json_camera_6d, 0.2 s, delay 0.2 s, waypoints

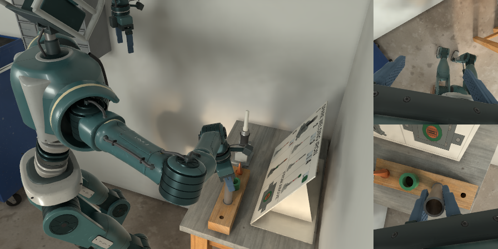R 138 189 1091, 30 77 57, 11 56 -82, 26. L -240 -312 1337, 2 82 57, 48 49 -73, 110. Base. Camera 894, -1 -82 -57
{"right": {"position": [0.138, 0.189, 1.091], "rotation": [0.948, -0.306, -0.085, 0.109, 0.564, -0.818], "gripper": 0.026}, "left": {"position": [-0.240, -0.312, 1.337], "rotation": [0.879, -0.280, 0.385, 0.476, 0.492, -0.729], "gripper": 0.110}, "base": [0.000, 0.000, 0.000]}

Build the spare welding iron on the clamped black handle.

{"right": {"position": [0.138, 0.172, 1.080], "rotation": [0.948, -0.302, -0.100, 0.095, 0.569, -0.817], "gripper": 0.000}, "left": {"position": [-0.240, -0.312, 1.337], "rotation": [0.879, -0.280, 0.385, 0.476, 0.492, -0.729], "gripper": 0.110}, "base": [0.000, 0.000, 0.000]}
